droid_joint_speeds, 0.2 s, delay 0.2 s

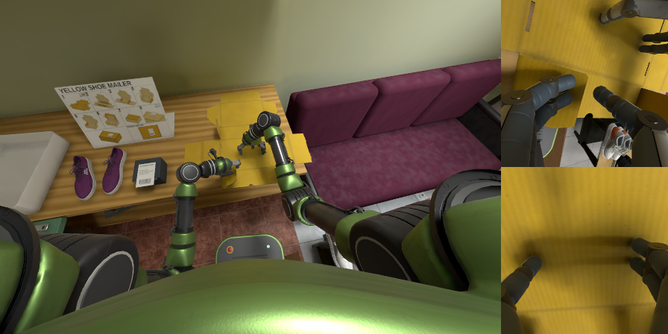R joints -12 21 85 39 -95 106, 592 -48 18, 1 -1 -100, 4 -100 1, 100, tips 0 -58 145, 12 59 146, -12 59 146. L joints -6 -12 123 58 -71 109, 472 46 77, 33 -38 -86, 22 -86 46, 21, tips 0 19 145, 12 -18 147, -12 -20 148. Torso joints 588. Base. Camera 118 -5 776, 45 -4 -89, -8 -100 0

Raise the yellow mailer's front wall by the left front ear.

[0.00, 0.00, 0.00, 0.00, 0.00, 0.00, 0.22, 0.000, 0.000, 0.000, 0.000, 0.000, 0.000, 0.000, 0.000, 0.000, -0.13, -0.14, 0.25, -0.45, -0.08, -0.22, 0.84, 0.000, 0.000, 0.000, 0.000, 0.000, 0.000, 0.000, 0.000, 0.000, 0.000, 0.000, 0.000, 0.00]
